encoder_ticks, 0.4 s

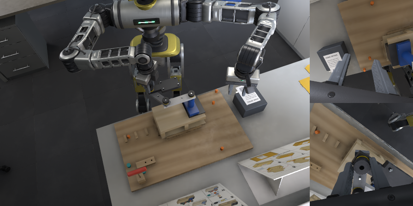R joints 95 15 -84 104 -84 96 -158, 362 7 264, 0 0 -100, -93 37 0, 31. L joints 110 68 -97 97 99 -100 20, 430 365 302, 1 0 -100, -17 -98 0, 42. Torso joints 440. Base. Camera 980 135 1109, -53 -10 -84, -3 99 -10
3126,2214,1094,3230,1097,3142,246,31,3301,2818,939,3156,3174,913,2275,42,440,0,0,2048

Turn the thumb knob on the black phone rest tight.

3129,2215,1091,3230,1099,3139,405,23,3301,2818,939,3156,3174,913,2275,42,440,0,0,2048
